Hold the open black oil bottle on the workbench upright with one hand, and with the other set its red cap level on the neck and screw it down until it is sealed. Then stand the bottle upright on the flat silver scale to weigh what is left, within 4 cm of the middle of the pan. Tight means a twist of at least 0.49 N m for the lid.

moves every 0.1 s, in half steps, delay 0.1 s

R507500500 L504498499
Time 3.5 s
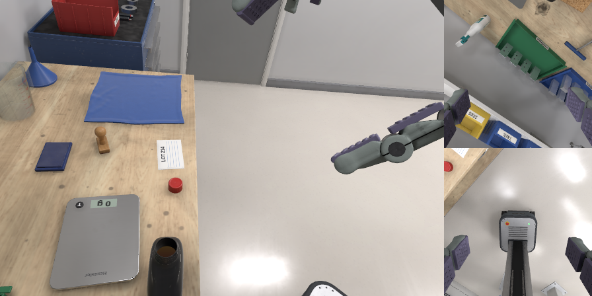C543 R553548420500600500564500577106e627516398 L515525290436577497556544429106e576537238

R507502500
R500508500497494502500
R489520498492486509500e494518509
R474538499486476515500e492532516
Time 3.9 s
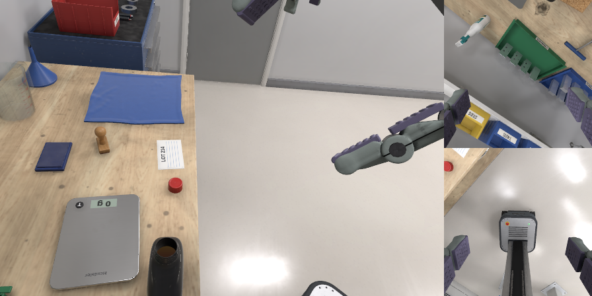C543 R552548420500600499563501577106e627518398 L515525290436577497556544429106e576537238

R460556500481468522500e489550526 Le497502502
R448572501476458531500e485576534
R438584502472452539500e486596538 Le495506504
R432596504472446549500
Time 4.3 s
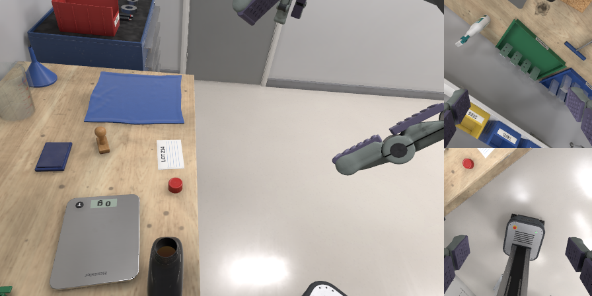C543 R545557421489599488547516587106e625525401 L515525290436577497556544429106e576537238

R432604504473444558500
R436610506477446565500
R446612505482448572500
R459612509487454575500
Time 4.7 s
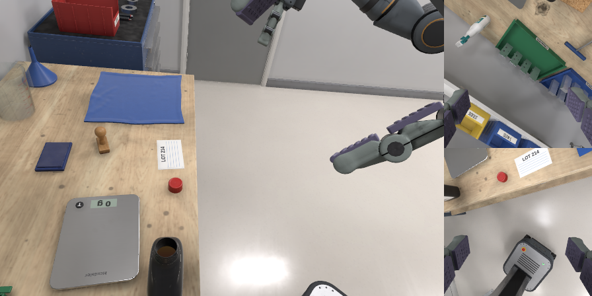C543 R533576421464587465506539592106e624550409 L515525290436577497556544429106e576537238

R474608512492460579500
R489604516498466580500
R505596516505474579500
R518588517510480576500
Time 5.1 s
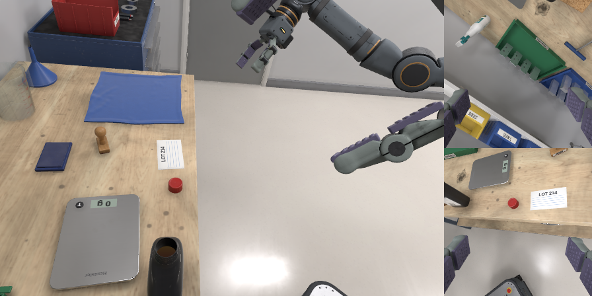C543 R529593424441566453470536588106e631575410 L515525290436577497556544429106e576537238

R528576514513488570500
R537566512516492561500
R542556509515496554500
R542544509517500545500
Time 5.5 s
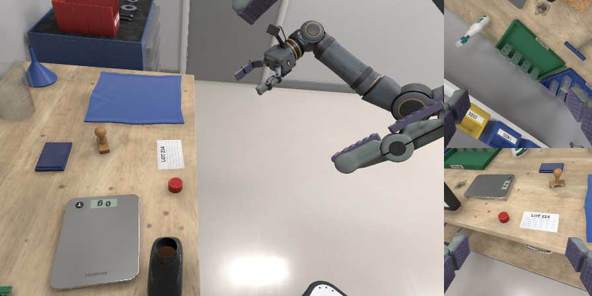C543 R533604426424546454455515588106e642595406 L515525290436577497556544429106e576537238

R539534505515500536500
R531522504512502526500
R521514501508500517500
R513506500
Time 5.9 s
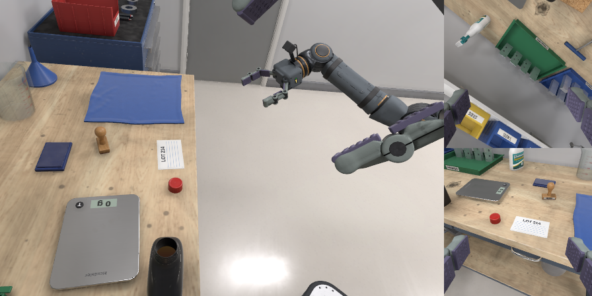C543 R538609426417536457455501589106e650603403 L515525290436577497556544429106e576537238

R507502500501500504500
hold
hold
hold
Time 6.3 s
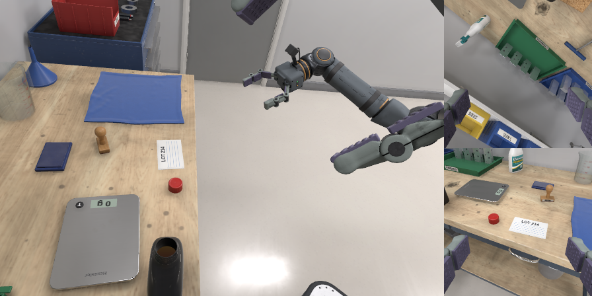C543 R539610426416534457455500589106e651604402 L515525290436577497556544429106e576537238

hold
hold
R506496501
R506494501
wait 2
R504498499
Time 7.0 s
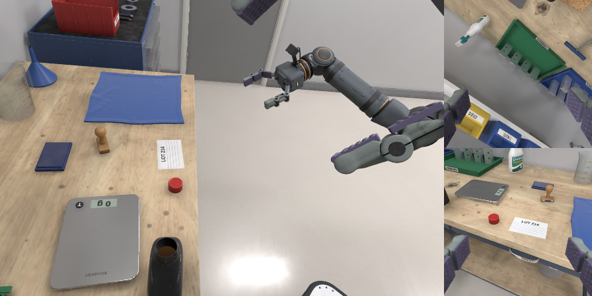C543 R539610426416534457455500589106e651604402 L515525290436577497556544429106e576537238

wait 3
L503502500503496500500
L500506503506492501500
L495514506511484502500
L488520511517476502500e490510507
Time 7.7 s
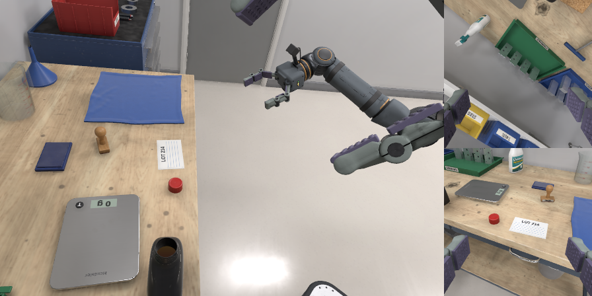C543 R539610426416534457455500589106e651604402 L515525290436577497557545432106e574538239

L484530515524466502500e489508508
L480538517528458501500e489510508
L477544520534450502500
L477552523538442504500
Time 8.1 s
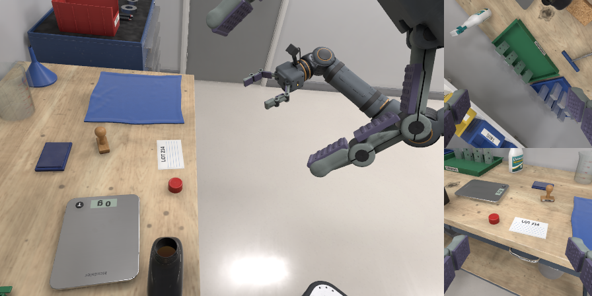C543 R539610426416534457455500589106e651604402 L512530293436577494568553450106e572540241

L474560525544436505500
L475568527548430507500e476538521
L475574527552424509500e479542521
L477580525554420512500e479542521
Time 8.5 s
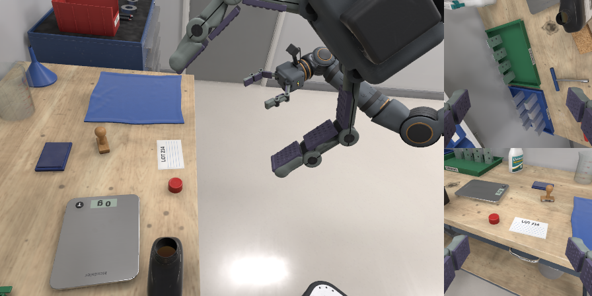C543 R539610426416534457455500589106e651604402 L507540297437577490578562490106e569546244

L479584526557418512500e480548523
L481586524558416514500e484554522
L485590524559414515500e487558522
L490590520559414515500
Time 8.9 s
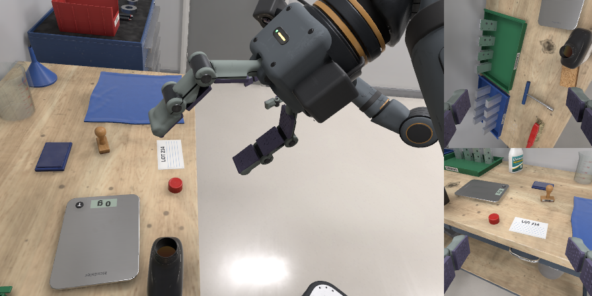C543 R539610426416534457455500589106e651605402 L502554301438577486566561543106e566554247

L494590519558414517500
L499588516558418517500
L502586513556420518500
L506582511552424519500
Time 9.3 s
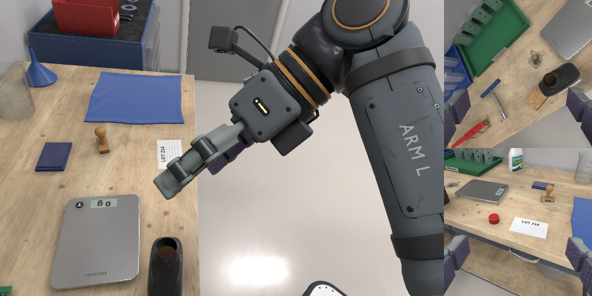C543 R539610426416534457455500589106e651604402 L501567304439577482535548581106e565561250

L509576508549428518500
L510568507545434516500
L511562504541442514500
L512554503535450513500
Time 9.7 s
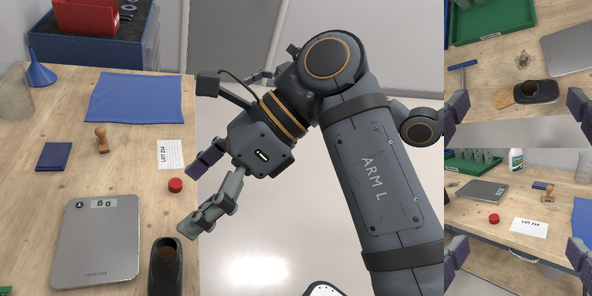C543 R539610426416534457455500589106e651604402 L501581306440577477490521597106e567571252

L511544502530458513500
L512534499523466510500
L509524498518474507500
L509516498511484504500
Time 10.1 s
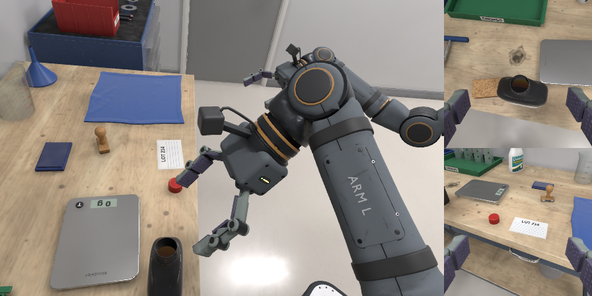C543 R539610426416534457455500589106e651604402 L502588307440576476467504594106e569574252

hold
L506500498503496500500
hold
hold
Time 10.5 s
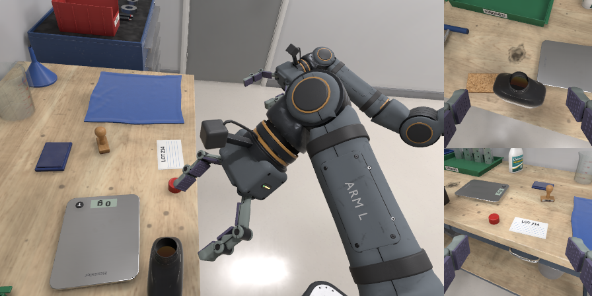C543 R539610426416534457455500589106e651604402 L502590307441577475462500592106e569575252

L504498499
hold
L500504497500500500466
L496514495
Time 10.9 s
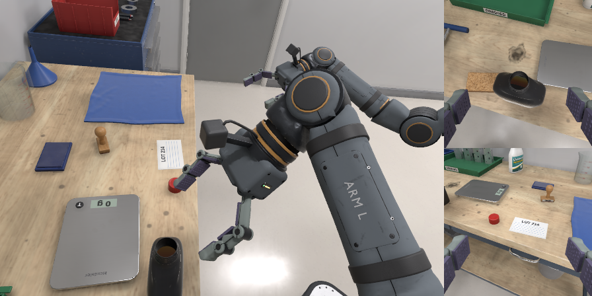C543 R539610426416534457455500589106e651604402 L503590307441577475461500592106e569575252

L487530492
L480546490
L473556488498502501500
L473560488
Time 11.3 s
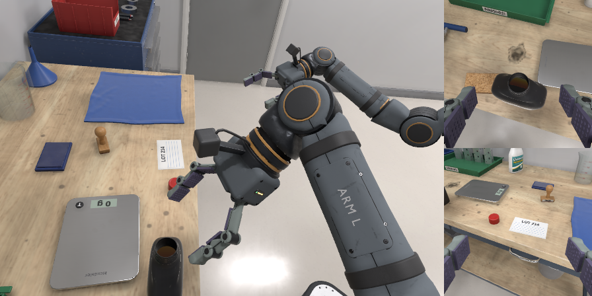C543 R539610426416534457455500589106e651604402 L500595306441577475461500592081e570578252

L477552490
L484540492
L492524496501500502500
L498512497
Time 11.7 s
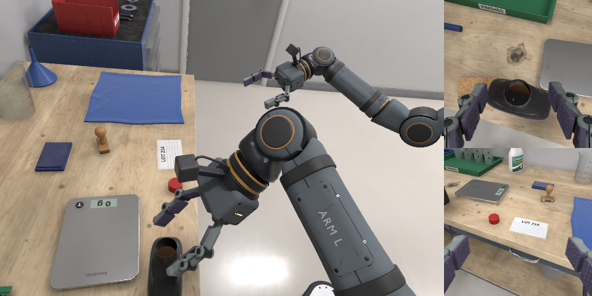C543 R539610426416534457455500589106e651604402 L496603304441577475462501592072e572581252

hold
hold
hold
hold
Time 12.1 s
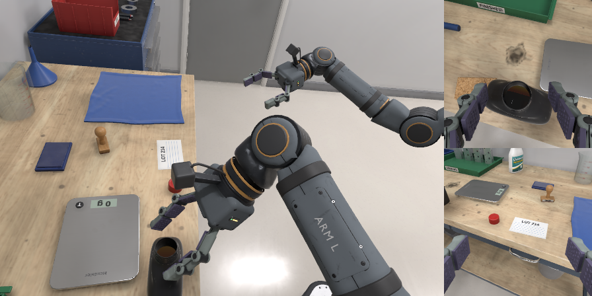C543 R539610426416534457455500589106e651604402 L495605304440577475462500592072e572581252

hold
L504496499
L506494498
hold
L506494498
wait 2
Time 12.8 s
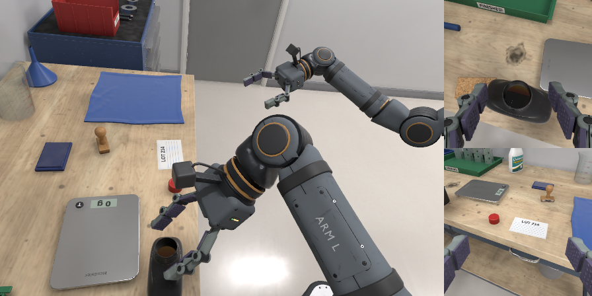C543 R539610426416534457455500589106e651604402 L495605304440577475462500592072e572581252

R503498500500500500488 L504496499500500500460
L504496499500500500460
L504496499500500500460
L505496496500500500460
L505498496500500500460
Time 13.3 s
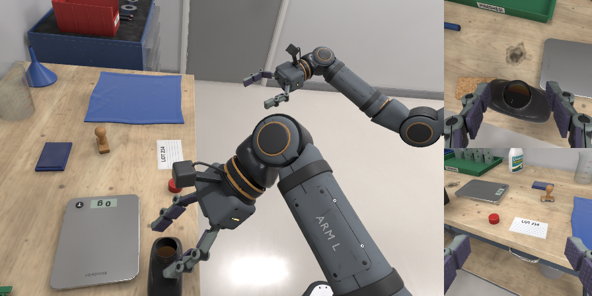C543 R539610426416534457455500589101e651604402 L495604304441577476462500592061e572581252

L503498498500500500467
L504498499
hold
hold
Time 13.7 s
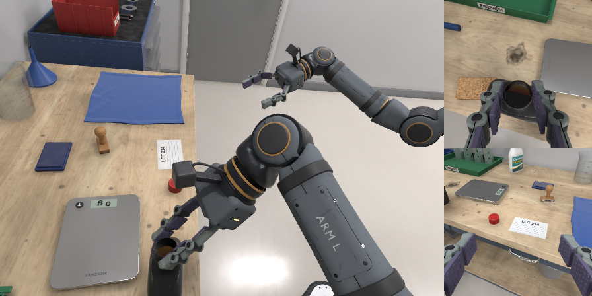C543 R539610426416534457455500589094e651604402 L495604304441577475462500592033e572580252

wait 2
L504488499
L504474499
L506454511500504500500
R506496501 L509432528500510503500
L518428564500520503500
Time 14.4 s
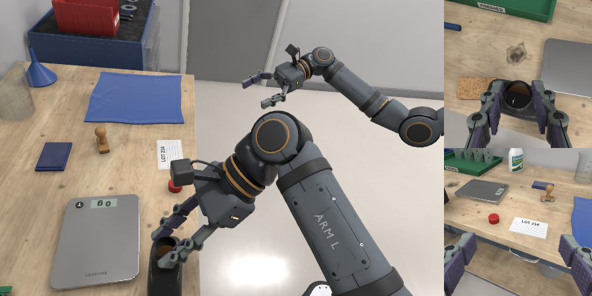C543 R538610426416535457455500589094e651604402 L495602305441577476463501593033e571580253

L524442597501528504500
L526464623502536503500
L525482636502540503500
L526492641502544503500
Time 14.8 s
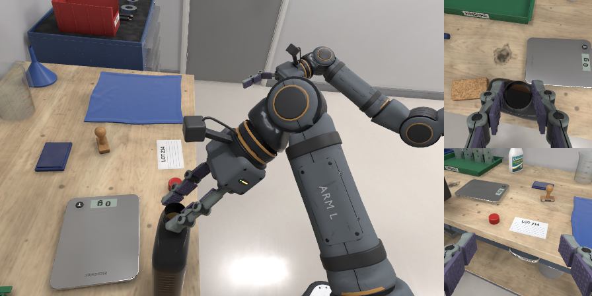C543 R539610426416535457455500589094e651604402 L498594319438577485477501597033e571596273

L528494639502544503500
L531494640502544503500
L531494640501544502500
L529494641503544500500
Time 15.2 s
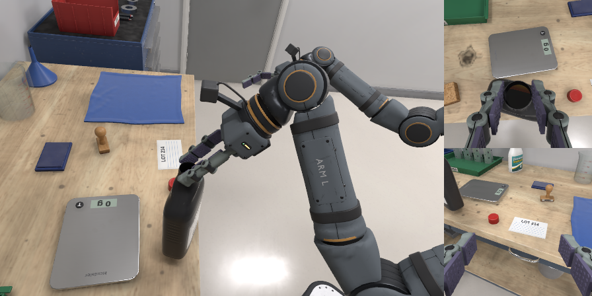C543 R539610426416534457455500589094e651605402 L501594341436577500501501600033e577606298

L529494641503544500500
L529494641503544500500
L531494640503544500500
L531492640503544500500
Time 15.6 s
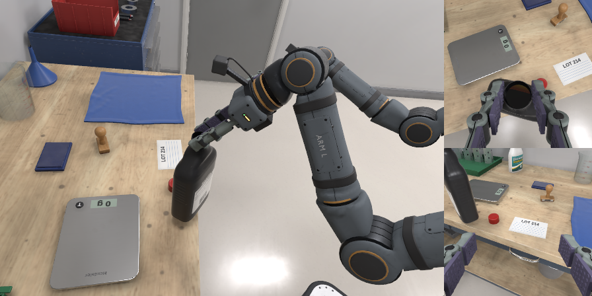C543 R539610426416534457455500589094e651605402 L505595361437577513521501598033e583608313

L529492638503544500500
L531494637503544500500
L530494635503544500500
R498504494 L531494630503542500500
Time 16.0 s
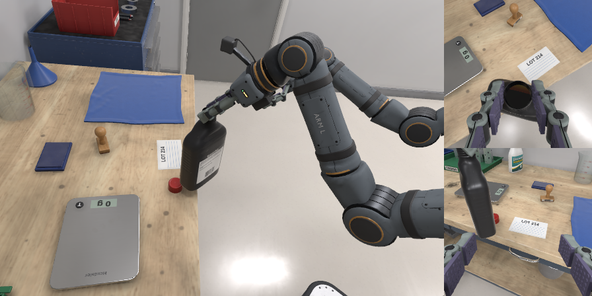C543 R539610426416534457455500589094e651605402 L508595383442577527544501590033e589605328

R488512491 L526492621503540500500
R467524483498500501500 L525492602503534500500
R445534477 L520492583502528499500
R426538466497500502500 L517494562502520499500
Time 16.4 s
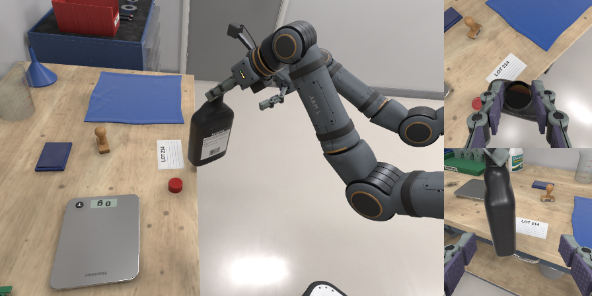C543 R536612425416534457454500589094e648603401 L513595405450577540564501577033e592599339

R416540458 L512492546502516499500
R421536455 L510494530
R431530455502502499500 L505492514503506500500
R451522459 L505492504
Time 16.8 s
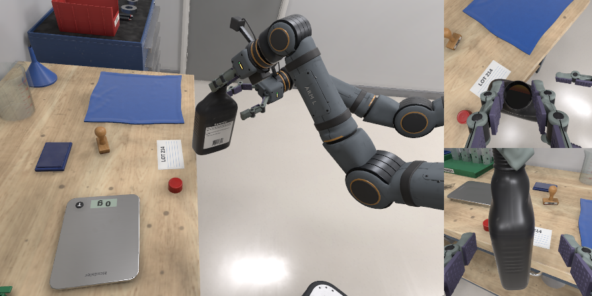C543 R524618421416532456454501589094e641596402 L514595412454577544570500572033e591597342

R467516467503502498500
R485510476
hold
hold
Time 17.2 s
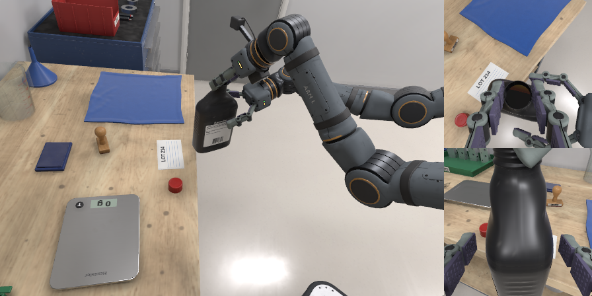C543 R516622415416534457454501589094e636590402 L514595413455577546571500571033e591596342

hold
hold
hold
hold
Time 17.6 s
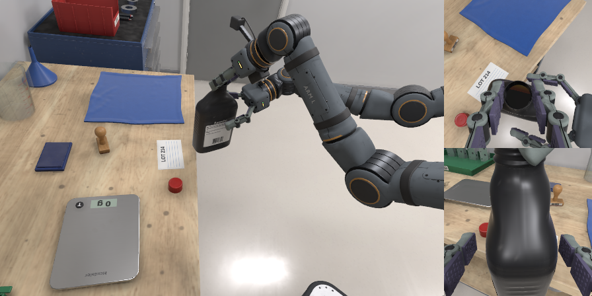C543 R516623415416534457455501589094e636590402 L514595413455577546571500571033e591596342

R508494497
R509492496
hold
hold
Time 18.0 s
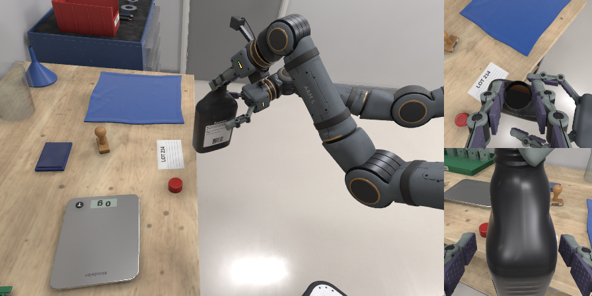C543 R516622415416534457455501589094e636590401 L514595413455577545571500571033e591596342

hold
hold
R504496499501498502460
R503496500501496502460
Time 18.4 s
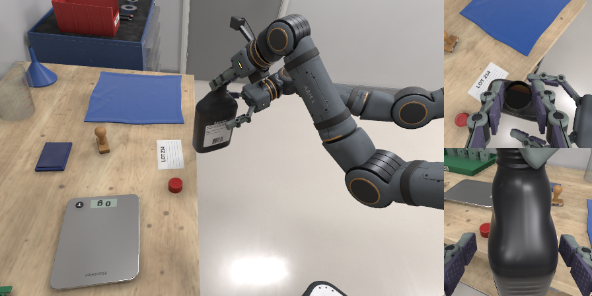C543 R516622415416534457455501589094e636590401 L514595413455577545571500571033e591596342

R504494502501496502460
R506494501500498500460
R506494498500498500460
R508494497500500500463
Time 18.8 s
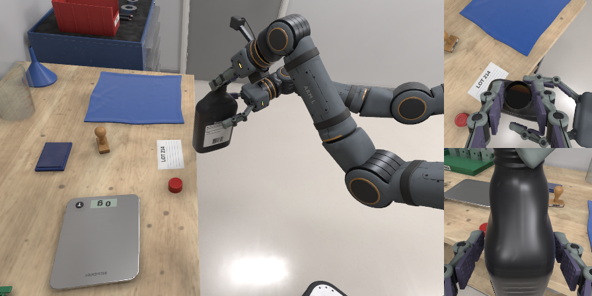C543 R516622415417534456453500588072e635588403 L514595413455577545571500571033e591596342

hold
hold
hold
hold
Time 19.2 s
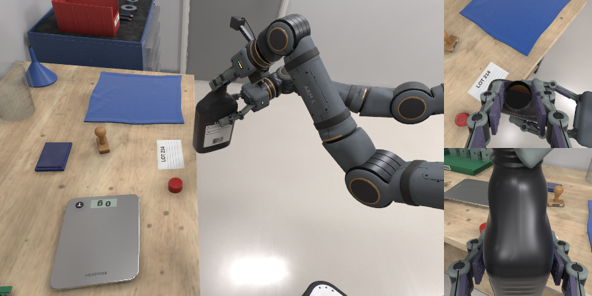C543 R516622415417534456453500588057e635588403 L514595413455577545571500571033e591596342

L504496499501500502540
L504496499501500502540
L504496499501500502540
L506496498500500500540
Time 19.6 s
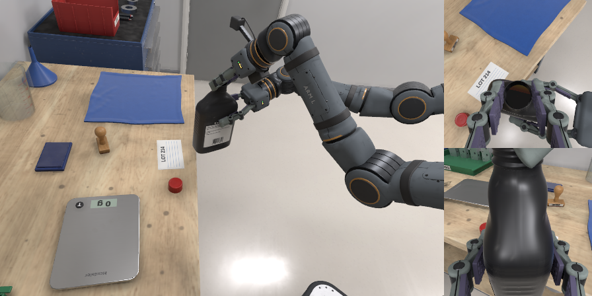C543 R516623415417535456453501588057e635588403 L514595413454576546571500571036e591596342

L505500496500500500537
L505500496
hold
hold
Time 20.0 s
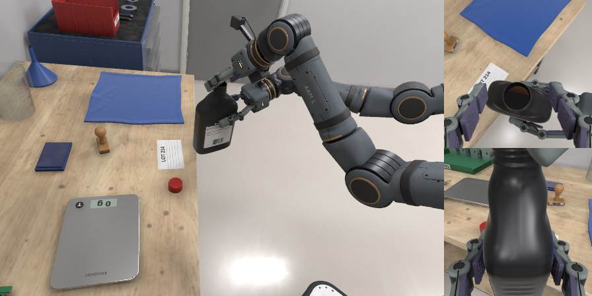C543 R516623415417535456453500588057e635588403 L514595413454576546571500571078e591597342

L508490497
L510474493
L511454484500494497500
L509436468500486493500
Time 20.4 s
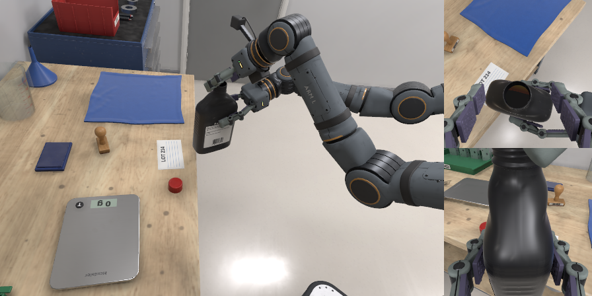C543 R516623415417534456453500588057e635588403 L514594413455576546571500571078e591596342

R514492499 L497442452500470483500
R528494504500498500500 L476464438501452474500
R548500511 L458490431503436468500
R572506518498496501500 L450506430503428465500
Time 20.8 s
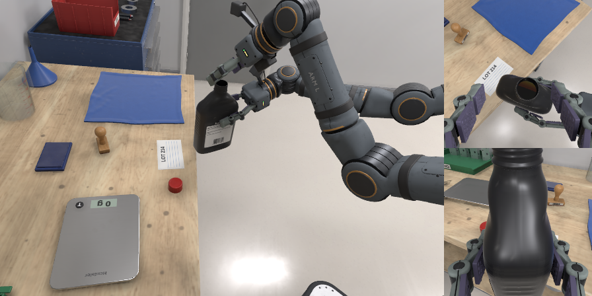C543 R517623416417535456453500588057e637591402 L513586406455581538557494582078e585591342

R587522522500496503500 L449514436503426465500
R591542524500494503500 L451516442503424465500
R577560519 L454522449505424464500
R555568513 L455528454506426465500
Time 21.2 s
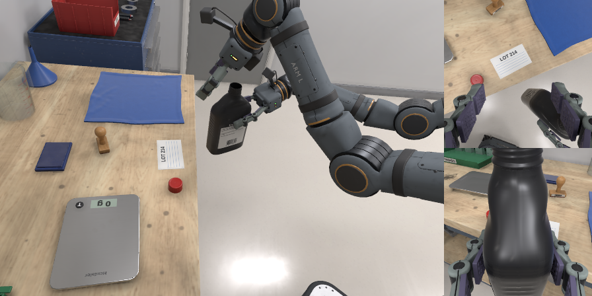C543 R530627419418535454451500587057e646601401 L504589396460589522518484597078e576585340

R530564507 L457534457506426465500
R516550501 L460538457506426465500
R509532498 L467538457505426464500
L475534454503426465500
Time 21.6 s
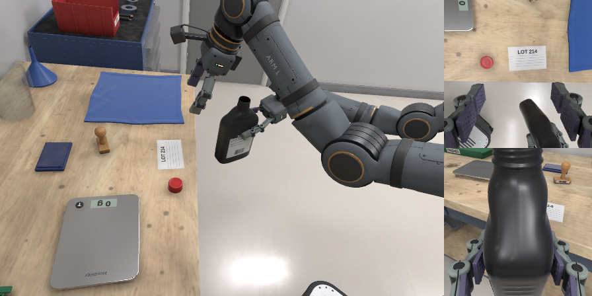C543 R534637421419534453450500587057e648602402 L497594390470595511479482596078e570579338

L483530450503426468500
L489526448501426469500
L493524450501432472500
L499518456499440476500
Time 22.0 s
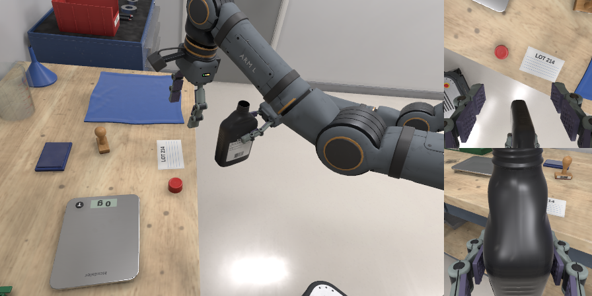C543 R534640421419535453450500587057e648602402 L493600383486599503440489579078e564570336

L502514463498452481500
L505508471498464487500
L507504480500478493500
L509498488500488497500
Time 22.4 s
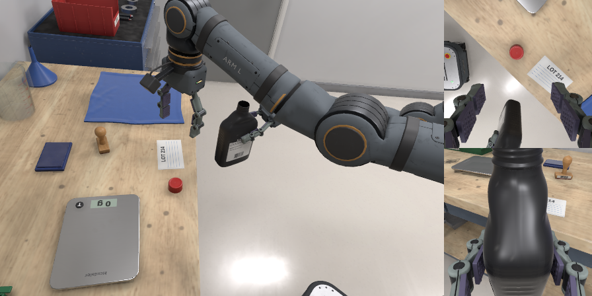C543 R534640421419535453450500587057e648602403 L491603377499600500417499556078e560562333

hold
hold
hold
hold
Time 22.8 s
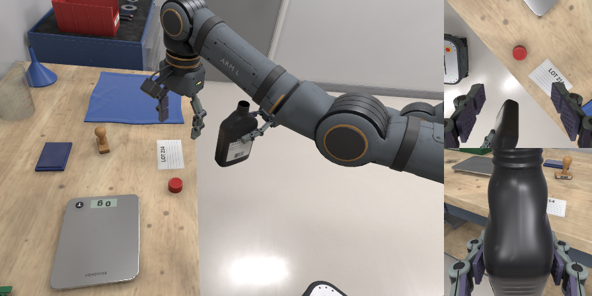C543 R534640421419535453450500587057e648602403 L492604376499600500415499553078e560563333

hold
L509496496
L511496494
hold
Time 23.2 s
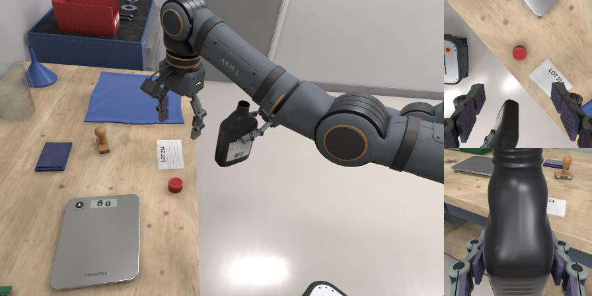C543 R534640421419535453450500587057e648602403 L492604376499600500415499553078e560563333

hold
hold
hold
R504496499 L508500497
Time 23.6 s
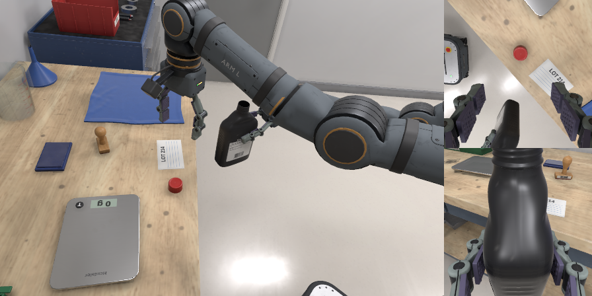C543 R534640421419535453450500587057e648602403 L492604376499600500415499553078e561564333

R504506499e495504506 L508510497e498500504
R504520499e495520506 L508524497e498514504
R506536498e495538506 L508542497e498530504
R504552499e494542509 L506556498e500542503
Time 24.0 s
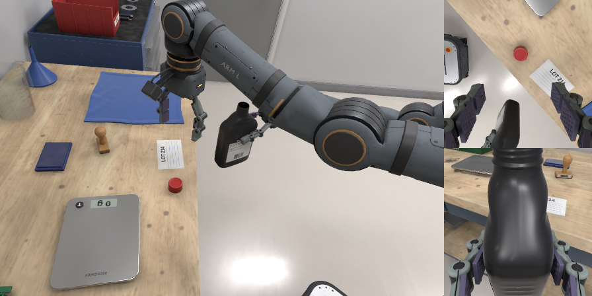C543 R534642421419535453450500587057e647605403 L492606376499600500415500553078e561567333

R504560499e493544510 L506562498e500548503
R504558499e494546509 L506560498e500548503
R506552498e495550506 L508556497e500548503
R506548498e496550505 L508552497e500546503
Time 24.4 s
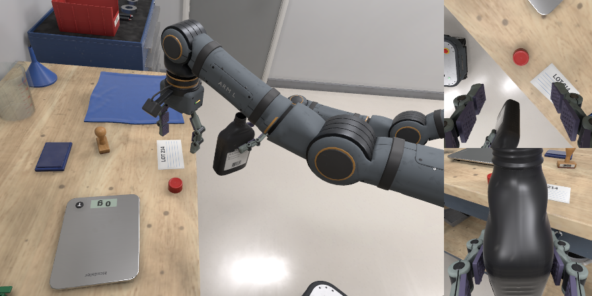C543 R534652421419535453450500587057e647613403 L492616376500600500415500553078e561576333

R508548497e496550505 L508552497e500546503
R506548498e495548506 L508552497e500544503
R506548498e495548506 L508552497e500544503
R504546499e495548506 L508550497e498542504
